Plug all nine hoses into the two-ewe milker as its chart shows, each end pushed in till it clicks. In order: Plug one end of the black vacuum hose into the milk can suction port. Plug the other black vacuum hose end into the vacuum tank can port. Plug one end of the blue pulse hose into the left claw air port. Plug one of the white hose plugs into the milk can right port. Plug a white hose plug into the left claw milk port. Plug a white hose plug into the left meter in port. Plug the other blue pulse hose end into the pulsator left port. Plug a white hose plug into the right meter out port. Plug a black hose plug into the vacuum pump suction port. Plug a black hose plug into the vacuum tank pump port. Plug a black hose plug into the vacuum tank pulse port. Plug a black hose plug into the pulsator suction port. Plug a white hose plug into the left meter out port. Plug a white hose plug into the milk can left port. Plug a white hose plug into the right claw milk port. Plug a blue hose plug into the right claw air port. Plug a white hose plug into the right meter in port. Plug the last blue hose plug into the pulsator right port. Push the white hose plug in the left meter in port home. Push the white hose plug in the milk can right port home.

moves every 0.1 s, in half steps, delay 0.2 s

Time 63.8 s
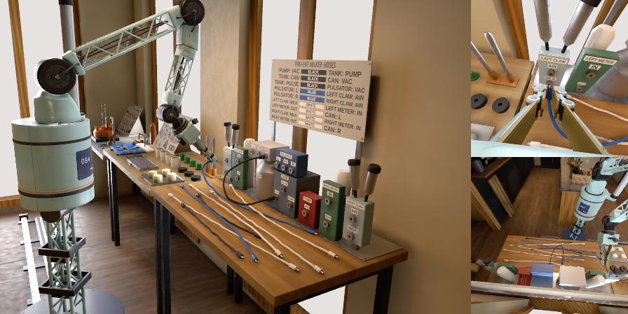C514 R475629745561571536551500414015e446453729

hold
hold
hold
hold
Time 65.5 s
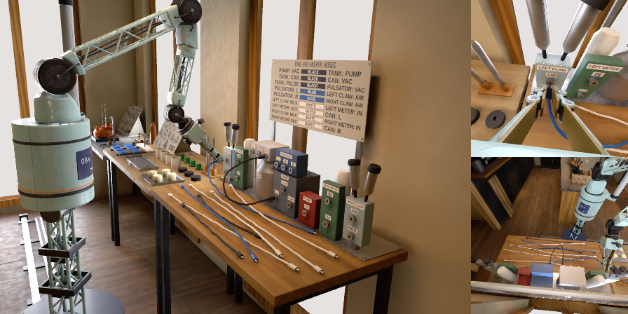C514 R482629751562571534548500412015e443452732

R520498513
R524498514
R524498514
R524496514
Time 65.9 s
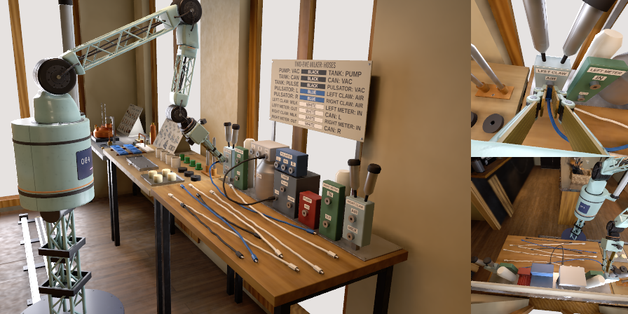C514 R484630752561572533548500412014e443451731

R516500510
R507498503
R498498498
R496498499
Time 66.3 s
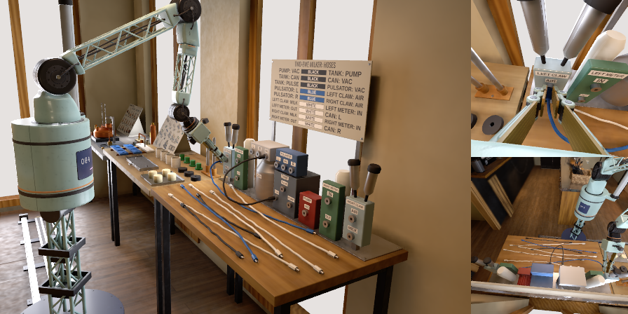C514 R486629753561572533548500412014e443451731

R495498497
R495498497
hold
hold
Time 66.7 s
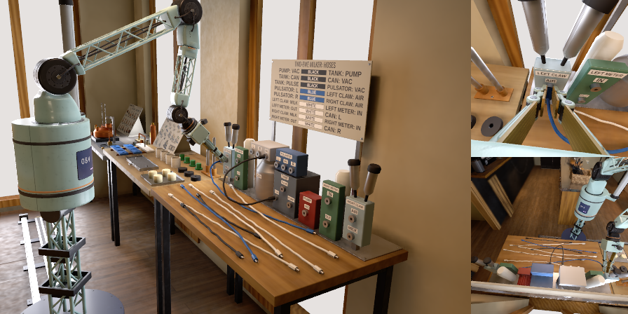C514 R486629753562570534548500412014e443452731

R495498497500502500513
hold
R496498499
hold
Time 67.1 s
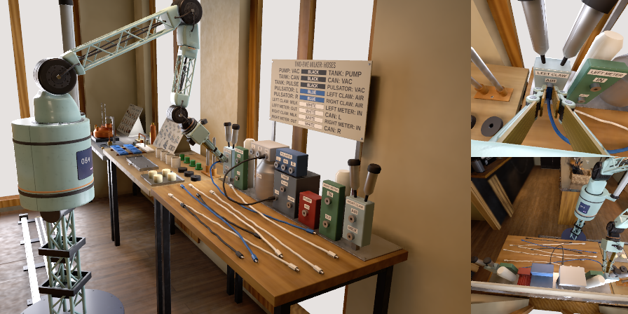C514 R485629753563570534547500412027e443453732

R489494496
R471482484
R464478465500500498500
R471488444501504496500
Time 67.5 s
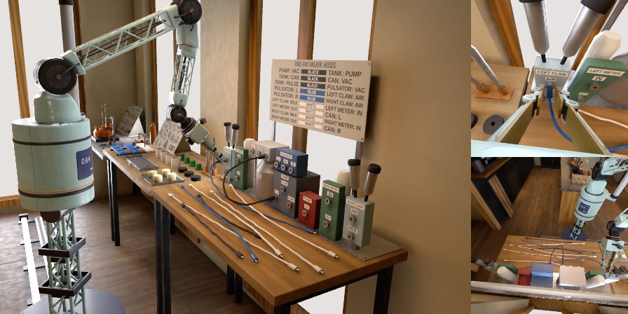C514 R482627751563570533547500412028e442451732

R488508425503508495500
R507530412503512493500
R521550414503514491500
R527564425503518491500
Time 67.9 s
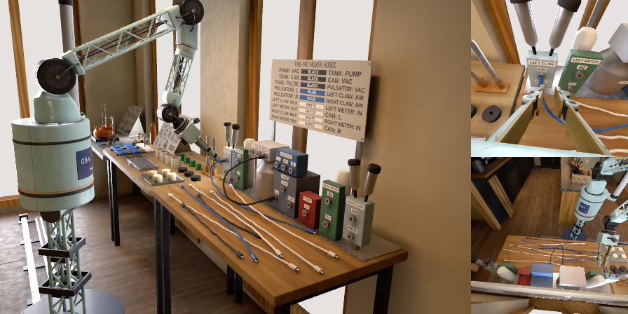C514 R479628736567568531542500409028e449457726

R533564450503520491492
R539556478503522491500
R540542498501520492474
R531526505499516494500
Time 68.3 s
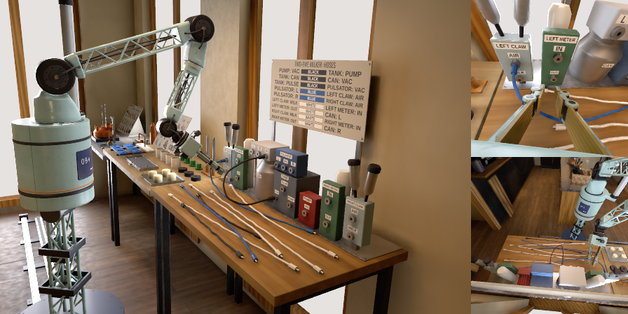C514 R486641725573564524530501405020e459476724

R519514505497512496500
hold
hold
hold
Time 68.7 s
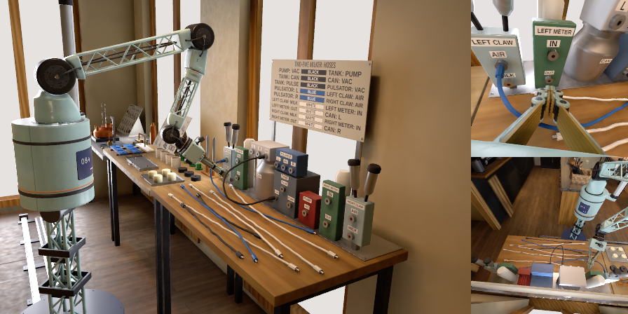C514 R491645726577561518523500403000e457480729

hold
R523512490499498506500
R545522479498496512500
R561532474497496517500
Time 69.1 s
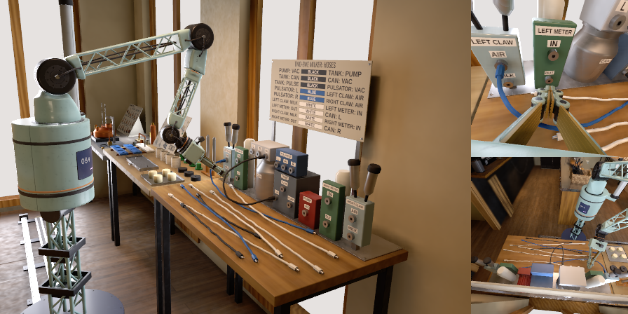C514 R492646725576562517523499403000e458480728

R557536479497496517500
R543536489498496512500
R526536496
R508530499
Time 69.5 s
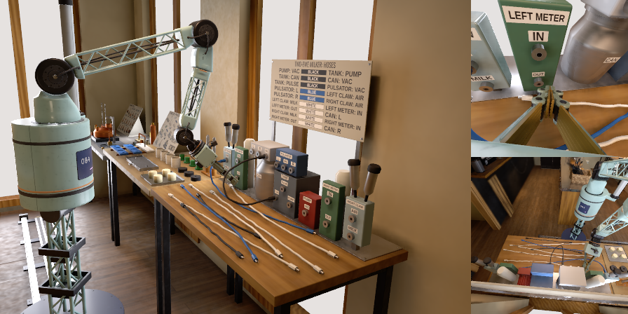C514 R505653721570570518525499403000e464478715

R495520495500500502500
R476510486
R460504480
R458502476
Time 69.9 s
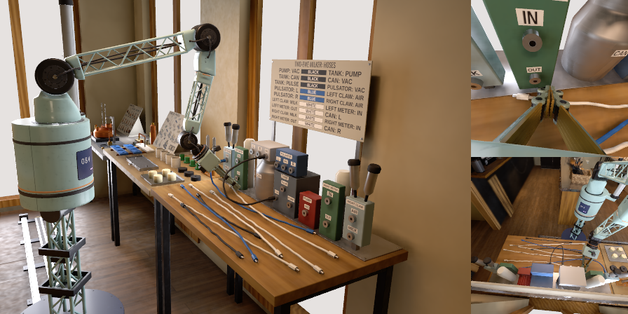C514 R503658719568571518525500403000e466482714

R460498476
R468486479
R479470485500498500519
R488450490500490500500
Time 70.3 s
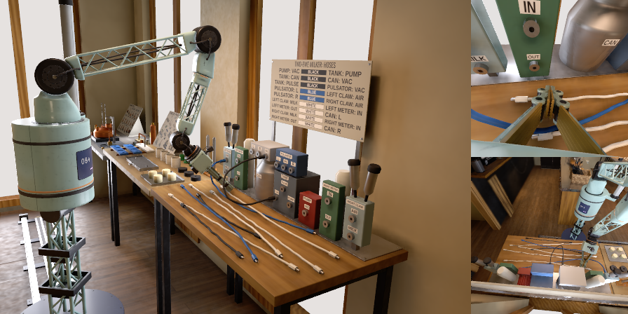C514 R495657714568571518525500403000e467483712

R493438493500480500534
R491436491500470502500
R487440492500464502500
R486442490502460502500
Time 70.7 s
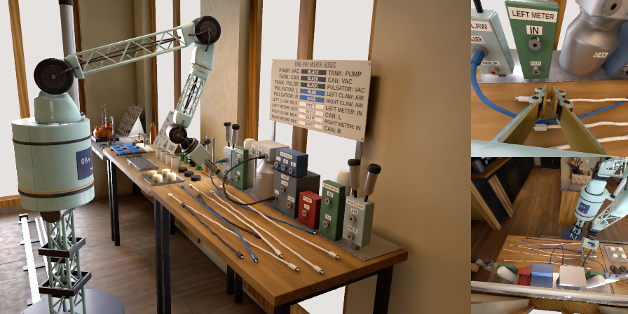C514 R492644713565571526538499407024e467471702

R484444490502458502500
R486446490502458502500
R485452492503458504500
R485456492503458504500
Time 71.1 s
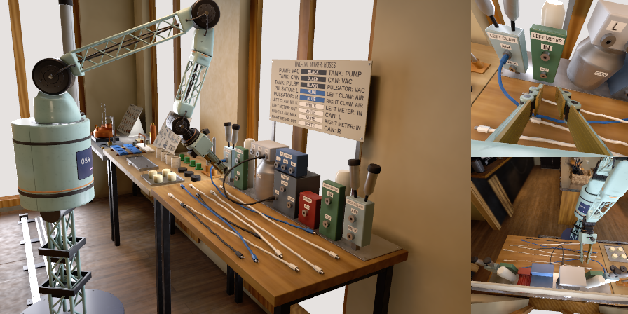C514 R489632711556571542562498422034e467457681

R485460492503458504500
R485468496503458504500
R486476498503458504500
R488486500503458504500
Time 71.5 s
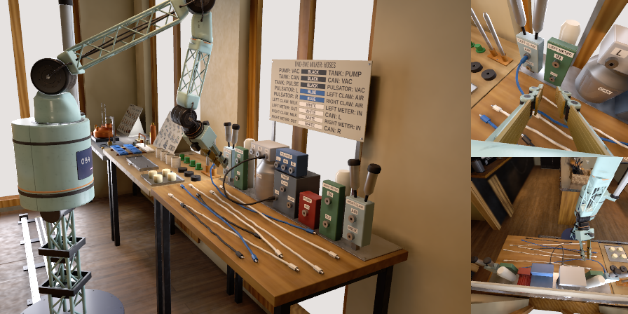C514 R485624710541572556582498443034e464445664

R490496503502460502466
R491510507502460502500
R492520511502460502500
R497530517502460502500
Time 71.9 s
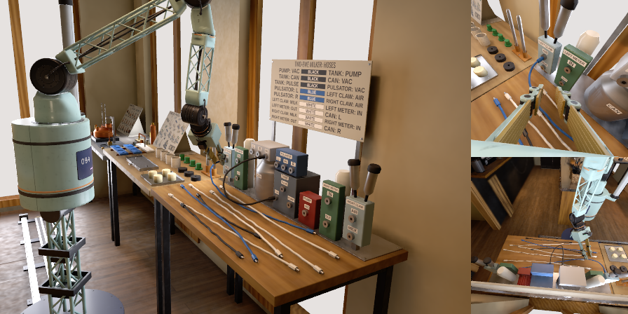C514 R483623711522572565595499469024e464444655

R499540518502460502500
R501550522502462502500
R501554522502466502500
R501550522500470500500
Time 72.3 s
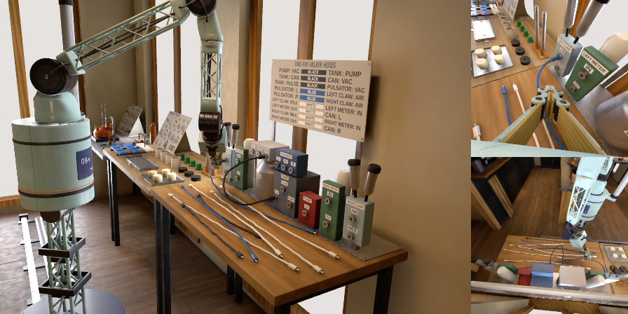C514 R482631715501571570600500498000e469453655

R501544520500474498500
R500532516500482498500
R502522510500490500534
R501510504500496500500
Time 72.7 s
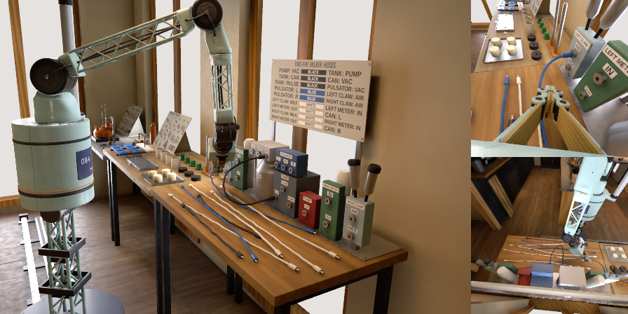C514 R482641719487571569598500519000e474464659

hold
R500500500
hold
hold
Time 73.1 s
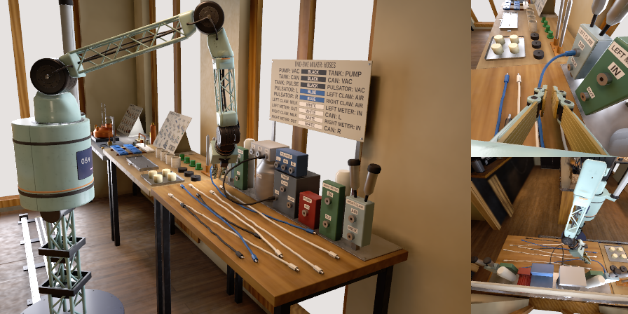C514 R482642720485571569598500521026e474466660

hold
hold
R509514509
R519530519500502500500
R526544526500502500497
